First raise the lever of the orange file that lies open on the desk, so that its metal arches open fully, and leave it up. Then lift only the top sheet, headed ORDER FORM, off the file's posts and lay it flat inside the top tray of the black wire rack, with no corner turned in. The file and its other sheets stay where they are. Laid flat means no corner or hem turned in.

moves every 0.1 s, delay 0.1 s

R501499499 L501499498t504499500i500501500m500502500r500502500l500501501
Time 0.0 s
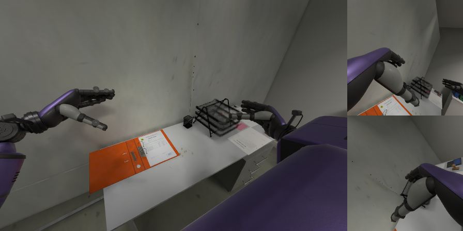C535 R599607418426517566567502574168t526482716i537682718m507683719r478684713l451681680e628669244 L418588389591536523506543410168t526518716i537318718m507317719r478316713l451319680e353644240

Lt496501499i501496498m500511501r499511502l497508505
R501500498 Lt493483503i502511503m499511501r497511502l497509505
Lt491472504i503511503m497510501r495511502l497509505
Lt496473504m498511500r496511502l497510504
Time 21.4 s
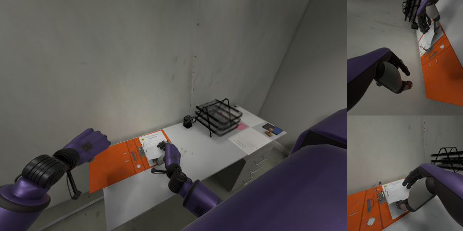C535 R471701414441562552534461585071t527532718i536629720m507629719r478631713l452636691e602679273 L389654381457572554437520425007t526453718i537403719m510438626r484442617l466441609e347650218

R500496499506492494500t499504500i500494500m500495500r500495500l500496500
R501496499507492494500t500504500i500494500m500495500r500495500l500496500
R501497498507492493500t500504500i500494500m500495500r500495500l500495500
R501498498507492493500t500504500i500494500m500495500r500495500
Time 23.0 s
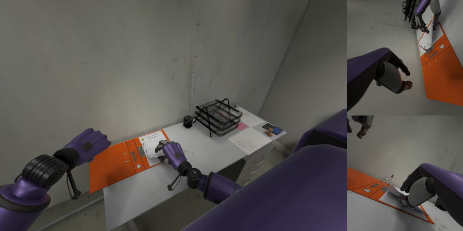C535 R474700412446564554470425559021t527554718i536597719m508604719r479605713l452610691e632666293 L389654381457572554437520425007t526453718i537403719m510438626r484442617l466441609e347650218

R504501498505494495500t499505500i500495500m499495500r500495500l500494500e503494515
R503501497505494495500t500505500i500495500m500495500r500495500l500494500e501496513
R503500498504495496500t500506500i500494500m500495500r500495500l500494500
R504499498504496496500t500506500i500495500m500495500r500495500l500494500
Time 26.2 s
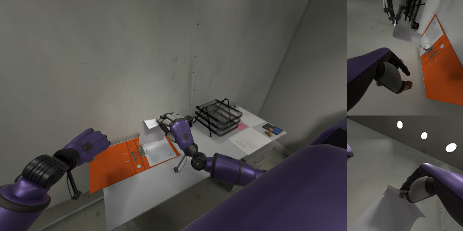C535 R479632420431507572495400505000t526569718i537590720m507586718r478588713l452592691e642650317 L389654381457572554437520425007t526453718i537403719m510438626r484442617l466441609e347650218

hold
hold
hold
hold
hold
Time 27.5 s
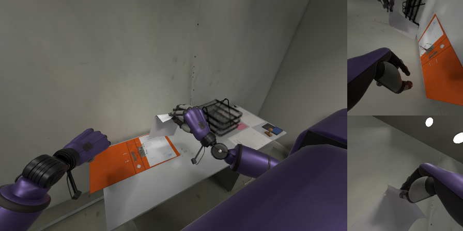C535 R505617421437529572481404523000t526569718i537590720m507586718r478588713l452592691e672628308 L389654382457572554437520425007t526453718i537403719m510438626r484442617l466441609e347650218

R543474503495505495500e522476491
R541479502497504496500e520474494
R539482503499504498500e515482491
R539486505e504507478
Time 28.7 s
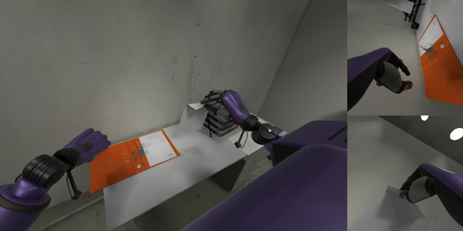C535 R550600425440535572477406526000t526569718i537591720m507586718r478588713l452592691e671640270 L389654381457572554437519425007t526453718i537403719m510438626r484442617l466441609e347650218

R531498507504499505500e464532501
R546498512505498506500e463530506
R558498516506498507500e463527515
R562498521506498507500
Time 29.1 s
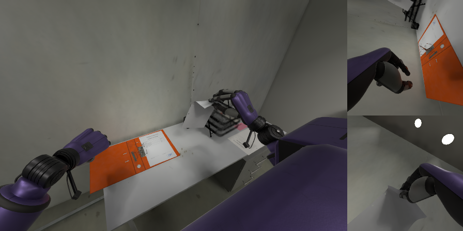C535 R564599428436526573482403519000t526569718i537591720m507586718r478588713l452592691e654656264 L390654382457572554437520425007t526453718i537403719m510438626r484442617l466441609e347650218

R560499526505498506500
R558499530503498504500
R557499532501499503500e506492544
R557498533500500502500e509488545
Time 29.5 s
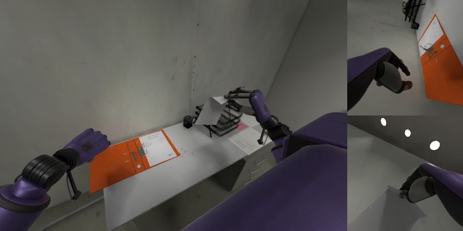C535 R593597440430511571491401507000t526569718i537590720m507586718r478588713l452592691e645661278 L389654381457572554437520425007t526453718i537403719m510438626r484442617l466441609e347650218

R556499533500501502500e511485545
R556498533500501502500e512481546
R556500533500501501500e512478547
R555501532500501501500e512476547
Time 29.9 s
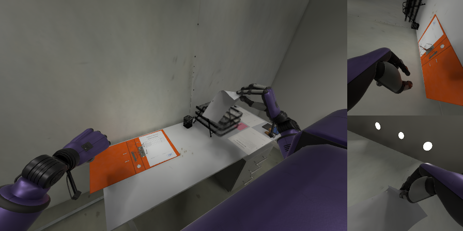C535 R617597453428506569495400503000t526569718i537590720m507586718r478588713l452592691e649655297 L389654381457572555437520425007t526453718i537403719m510438626r484442617l466441609e347650218

R549505528499501501500e511476543
R537516521
R524526513498502499500
R513533505497502498500
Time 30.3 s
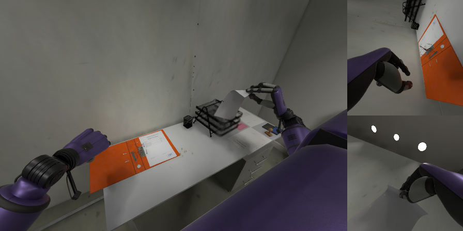C535 R634600463426503567497400501000t526569718i537590720m507586718r478588713l452592691e651648308 L389654381457572555437520425007t526453718i537403719m510438626r484442617l466441609e347650218

R506536499
R504536494497502497500
R505533489497502497500
R506529485497501497500e498504495
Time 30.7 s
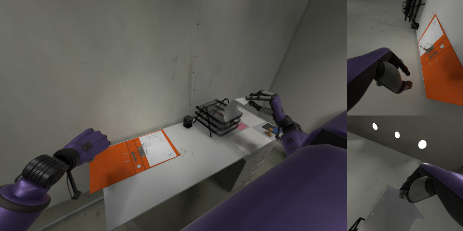C535 R639618463428506569495400504000t526569718i537590720m507586718r478588713l452592691e651649306 L389654381457572554437520425007t526453718i537403719m510438626r484442617l466441609e347650218

R507526482497500498500
R507524480497499498500
R508525480497499497500
R507524481498499497500
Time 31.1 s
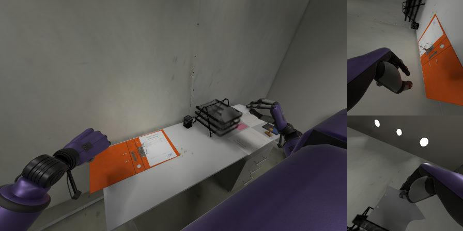C535 R642631455429511569492401508000t526569718i537590720m507586718r478588713l452592691e652652298 L389654381457572554437520425007t526453718i537403719m510438626r484442617l466441609e347650218

R505524482498499497500
R504524483497499497500
R504524484497499497500
R504522485497499497500
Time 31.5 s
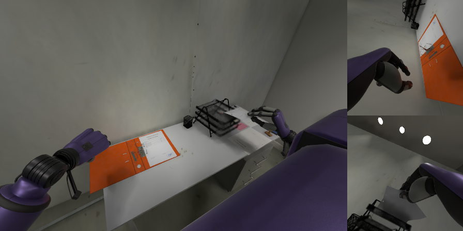C535 R644642447429517569488401511000t526569718i537590720m507586718r478588713l452592691e654653292 L389654381457572554437520425007t526453718i537403719m510438626r484442617l466441609e347650218

R503518488497499498500
R502509493
hold
hold
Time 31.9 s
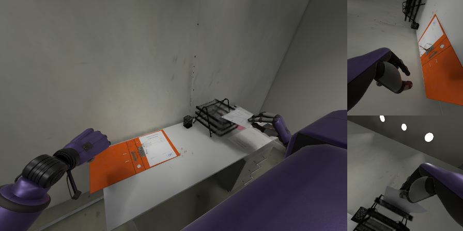C535 R645649443429520568486402514000t526569718i537590720m507586718r478588713l452592691e654653289 L389654381457572554437520425007t526453718i537403719m510438626r484442617l466441609e347650218

hold
R500499499
R500498500e496501511
R498491503501500500500e495500513
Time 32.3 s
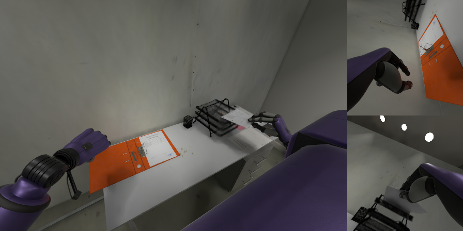C535 R645649444429521567485402514000t526569718i537590720m507586718r478588713l452592691e654653290 L389654381457572554437520425007t526453718i537403719m510438626r484442617l466441609e347650218

R496481507502500501500e496499515
R495472510502500502500
R494468512502500503500
R494467513503500503500
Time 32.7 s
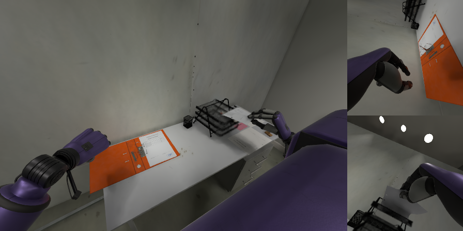C535 R643641447429518568487402512000t526569718i537590720m507586718r478588713l452592691e654652292 L389654381457572554437520425007t526453718i537403719m510438626r484442617l466441609e347650218

R494468513503500503500
R494467514503501503500
R494468515503501503500
R493470515e491497525
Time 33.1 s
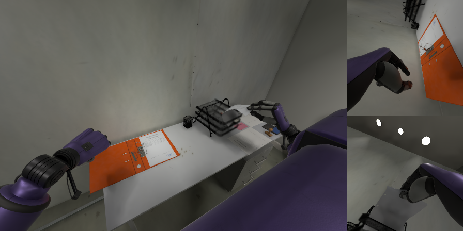C535 R640627454428513568491401509000t526569718i537590720m507586718r478588713l452592691e654651297 L389654381457572554437520425007t526453718i537403719m510438626r484442617l466441609e347650218

R494472515502501502500e490497525
R494472515503501503500e492496524
R494473516e493494525
R493474517502501502500e493494525
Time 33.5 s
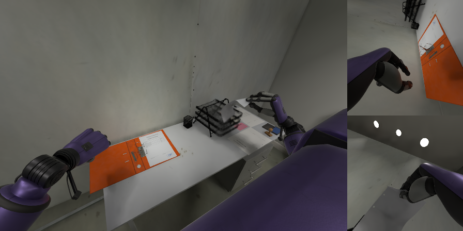C535 R637614461427509568494400506000t526569718i537590720m507586718r478588713l452592691e653649305 L389654381457572554437520425007t526453718i537403719m510438626r484442617l466441609e347650218

R493474517502501502500e493493525
R493475517502502502500e492493525
R493475517e491492526
R492481516501501501500
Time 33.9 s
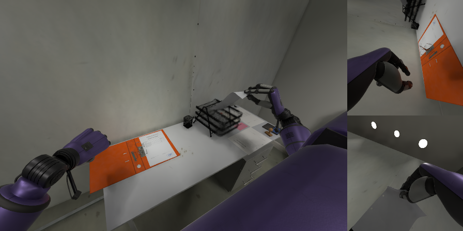C535 R633601471427505568496400503000t526569718i537590720m507586718r478588713l452592691e651645315 L389654381457572554437520425007t526453718i537403719m510438626r484442617l466441609e347650218

R492486515
R492491515
R492492514
R492493513
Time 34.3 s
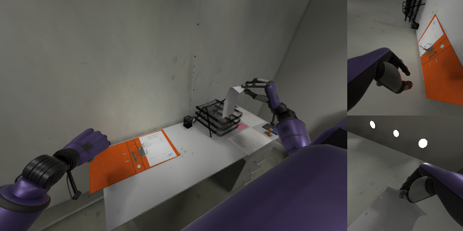C535 R629595478427504568497400502000t526569718i537590720m507586718r478588713l452592691e650642322 L389654381457572554437520425007t526453718i537403719m510438626r484442617l466441609e347650218

R493495511
R497498505
R500500500
hold
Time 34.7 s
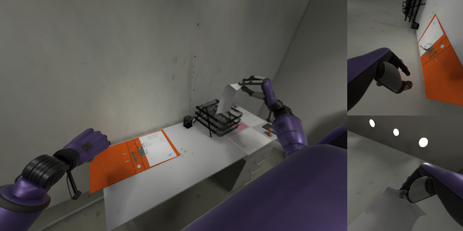C535 R627594483427504568497400502000t526569718i537590720m507586718r478588713l452592691e649641324 L389654381457572554437520425007t526453718i537403719m510438626r484442617l466441609e347650218

R500499498
hold
hold
hold
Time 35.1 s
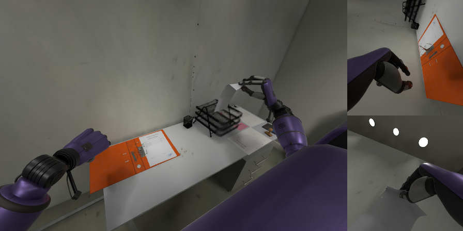C535 R627594483427504569497400503000t526569718i537590720m507586718r478588713l452592691e649641324 L389654381457572554437520425007t526453718i537403719m510438626r484442617l466441609e347650218

hold
hold
hold
hold
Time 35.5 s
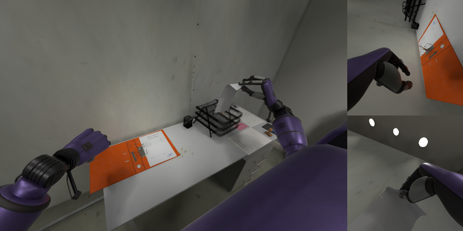C535 R627594483428504569497400502000t526569718i537590720m507586718r478588713l452592691e649641324 L389654381457572554437520425007t526453718i537403719m510438626r484442617l466441609e347650218

hold
hold
hold
hold
